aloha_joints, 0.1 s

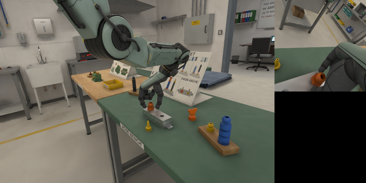R joints -4 27 56 33 -101 -116, 550 137 900, 0 0 -100, -53 85 0, 24, tips 19 26 149, 20 87 150, 8 52 89, -13 48 79. Torso joints 833. Camera 92 -330 1200, 60 73 -33, 75 -65 -8
[-0.078, 0.475, 0.986, 0.574, -1.764, -2.031, 0.21, 0.019, 0.026, 0.149, 0.020, 0.087, 0.150, 0.008, 0.052, 0.089, -0.013, 0.048, 0.079, 0.833]

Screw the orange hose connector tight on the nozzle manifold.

[-0.086, 0.494, 0.952, 0.558, -1.779, -2.082, 0.16, 0.019, 0.030, 0.149, 0.020, 0.082, 0.150, 0.008, 0.053, 0.089, -0.013, 0.048, 0.079, 0.833]
